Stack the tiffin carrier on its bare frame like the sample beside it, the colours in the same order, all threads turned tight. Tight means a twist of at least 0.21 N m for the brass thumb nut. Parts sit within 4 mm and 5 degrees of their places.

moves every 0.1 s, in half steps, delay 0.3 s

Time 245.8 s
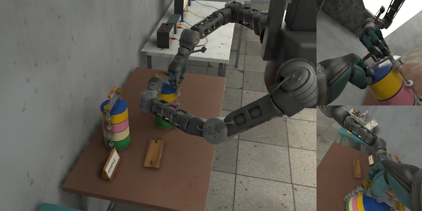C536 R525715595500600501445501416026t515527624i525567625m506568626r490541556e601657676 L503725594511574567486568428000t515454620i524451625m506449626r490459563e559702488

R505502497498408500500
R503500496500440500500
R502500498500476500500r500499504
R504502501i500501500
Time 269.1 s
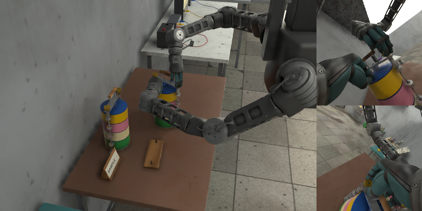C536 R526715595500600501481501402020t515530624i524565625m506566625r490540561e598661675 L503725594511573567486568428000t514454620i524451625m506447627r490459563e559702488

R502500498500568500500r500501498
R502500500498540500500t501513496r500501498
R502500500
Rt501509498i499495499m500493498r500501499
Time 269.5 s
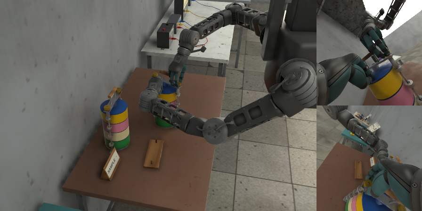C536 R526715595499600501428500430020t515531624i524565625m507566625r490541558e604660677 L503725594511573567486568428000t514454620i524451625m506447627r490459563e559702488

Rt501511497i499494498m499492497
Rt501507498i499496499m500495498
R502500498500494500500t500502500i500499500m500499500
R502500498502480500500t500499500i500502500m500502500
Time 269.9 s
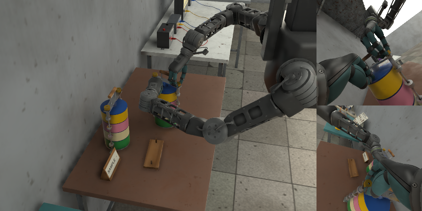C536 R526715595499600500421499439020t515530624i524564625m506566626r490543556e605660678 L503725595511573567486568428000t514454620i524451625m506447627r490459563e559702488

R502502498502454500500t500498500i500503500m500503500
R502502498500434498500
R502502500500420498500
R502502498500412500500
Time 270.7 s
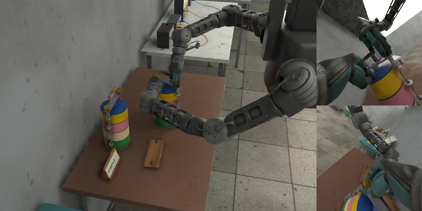C536 R525715595500600501479501402026t515527624i524568625m506569626r490543556e599662675 L503725595511574567486568428000t514454620i524451625m506447627r490459563e559702488

R504502499t500499500r500499505 L507530497
Rt500499500r500500505
R504502499i499501500
Rr500500502
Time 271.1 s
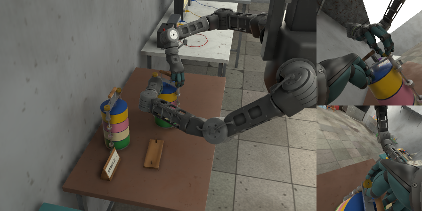C536 R525715595499600500526500403027t515526624i524568625m506569626r490541562e588664669 L503725595511573567486568428000t514454620i524451625m506447627r490459563e559702488

hold
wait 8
Rt500504500i500495500m500494500
R504502501498502498500
Rt500504500i500495500m500494500
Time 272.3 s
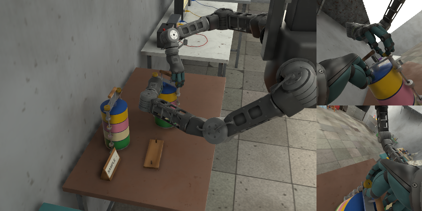C536 R525715595499600501525501403028t515526624i523569625m506569626r490540566e588664669 L503725595511573567486568428000t514454620i524451625m506447627r490459563e559702488

Rt500499500i500499500m500498499
R502504498500502500500t501506499i500497499m500495498r500500499
R502504498500510500500t501513497i499494498m499492497r500500497
R504502501500544500500t502517495i499492497m499491496
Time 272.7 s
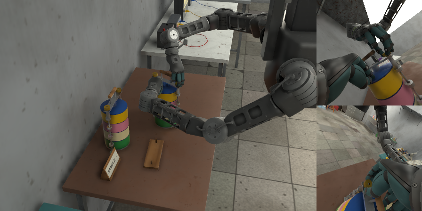C536 R525715595500600500525500403023t515528624i524565626m507565626r490540566e588664669 L503725595511573567486568428000t514454620i524451625m506447627r490459563e559702488

R504502501502580500500r500500497
R504502501500594500500i499493498m500491497r500500497
R502502498498594500500t501515495i499491498m500489496
R502500498500590500500r500500497
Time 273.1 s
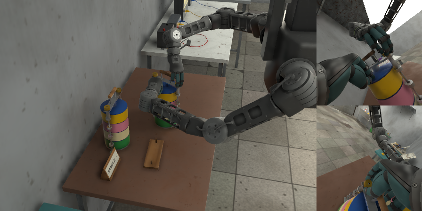C536 R526715595500600500503500400020t515530624i524564625m506565626r490540563e591664671 L503725595511573567486568428000t514454620i524451625m506447627r490459563e559702488

R502500498500584500500
R502500500500574500500r500501497
R502500500498544502500
R502500500500516502500
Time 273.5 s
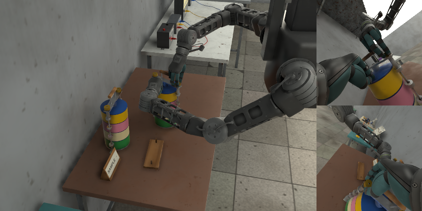C536 R526715595500600501435501424019t515529624i524563625m507564625r490540559e604660677 L503725595511573567486568428000t514454620i524451625m506447627r490459563e559702488

R502500500500504500500t502517496i498493498r500501499
hold
hold
R502502500500494498500t501512497i499495499m500493498r500501499
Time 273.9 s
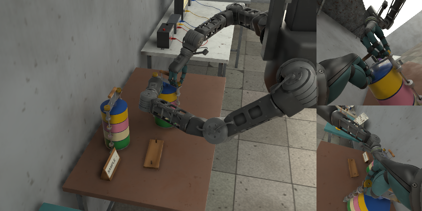C536 R526715595499600500421500438019t515529624i524563625m507564625r490541557e605660677 L503725595511573567486568428000t514454620i524451625m506447627r490459563e559702488

R502502500500484498500t500503499i500498499m500498499r499500500
R502502500500460500500t500499500i500501500m500501500r500499500
R504502501500436500500t499497500i500503500m500503500
R504502501500422500500t499497500m500503500
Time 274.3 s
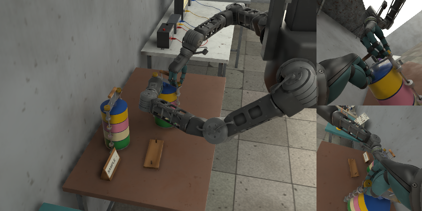C536 R525715595500600500424500435021t516529625i524564626m507565626r490543556e604660677 L503725595511573567486568428000t514454620i524451625m506447627r490459563e559702488

R502502498500412500500
R502502498500406500500
R502502498500402500500m500501500
R502500498500412500500i500501500r500500502e437512465
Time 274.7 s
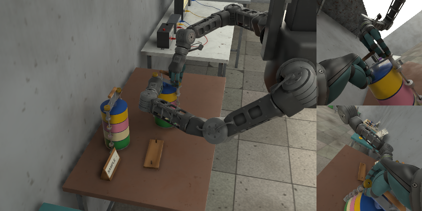C536 R525715595500600501468501405027t515526625i524568626m507568626r490542556e599662675 L503725595511573567486568428000t514454620i524451625m506447627r490459563e559702488

R502500498498448500500r500499505
R502500498500482500500r500499505
Rr500499506
R504502499m500499500r500500505
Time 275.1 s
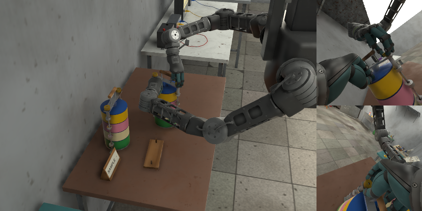C536 R525715595500600500525500403028t515525624i524568626m507569626r490541558e588665669 L503725595511574567486568428000t514454620i524451625m506447627r490459563e559702488

Rt500506500i500494500m500494500r500500504
hold
Ri500494500m500493500
R502502500502502500500i500497499m500497498
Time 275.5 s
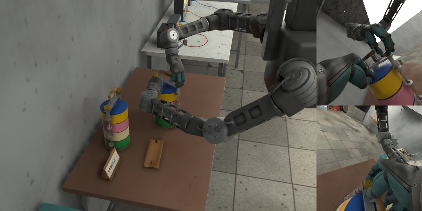C536 R526715595500600500526500403026t515526625i524567626m507567626r490540565e588665669 L503725595511573567486568428000t514454620i524451625m506447627r490459563e559702488

Rt501509497i499495498m499495497r500500498
R502502502500502500500t502516495i498492497m499492496r500500497
R502502500500516500500t502518494i498491497m499490496
R502502500500552500500t502516495i498490497r500500497
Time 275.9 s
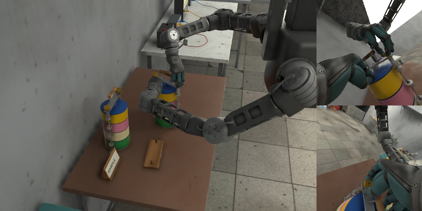C536 R526715595500600501525501403021t515529625i524565626m507565626r490540566e588665669 L503725595511573567486568428000t514454620i524451625m506447627r490459563e559702488

R504502499500584500500r500500497
R504500499500596500500
R502500500500594500500r500500497
R502500498500588502500
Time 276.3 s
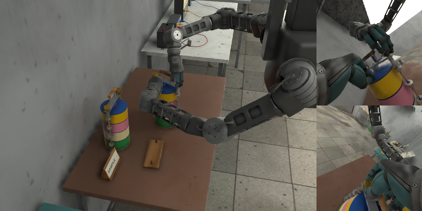C536 R526715595500600501492501400019t515530624i524565626m506565625r490540561e595663673 L503725595511573567486568428000t514454620i524451625m506447627r490459563e559702488

R504500499500584502500
R502500498498570502500t501516495m500492497r500501498
R502500500498538500500
R502500500500512500500
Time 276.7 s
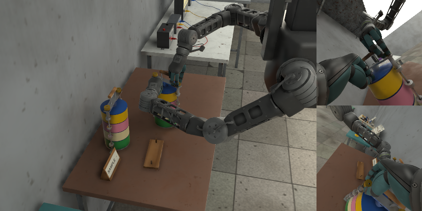C536 R526715595500600501433501426019t515530624i524565626m506564625r490540559e604660677 L503725595511573567486568428000t514454620i524451625m506447627r490459563e559702488

Rt501516495r500501499
hold
hold
Rr499501499
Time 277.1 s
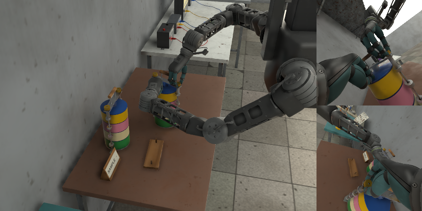C536 R526715595500600501421500438020t515530624i524565625m506564625r490542557e605661677 L503725595511573567486568428000t514454620i524451625m506447627r490459563e559702488

R502500500500498500500t500510497i499494498m500495498r500501500
R502500500500492500500t500502500i500499500m500499500r500499500
R502500500500478500500t500498500i500502500m500502500r501499501
R502502500500452498500t500497500i500504500m500504500
R504502499500428498500
R504502499500416500500
